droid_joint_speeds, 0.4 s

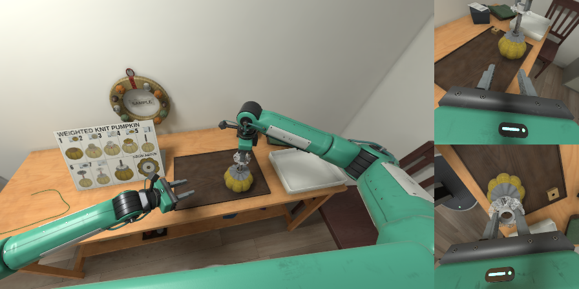R joints 61 37 -66 105 -111 100 -15, 559 -162 225, -1 0 -100, 97 -24 -1, 32. L joints 30 55 -68 126 -149 22 17, 456 73 184, 45 -78 -45, -87 -50 0, 48. Torso joints 772. Base. Camera 135 -8 763, 68 -7 -73, -11 -99 0

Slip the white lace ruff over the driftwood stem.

[-0.05, 0.00, -0.03, -0.03, -0.05, -0.06, -0.02, 0.76, 0.00, 0.00, 0.00, 0.00, 0.00, 0.00, 0.00, 0.57, 0.000, 0.000, 0.000, 0.000]
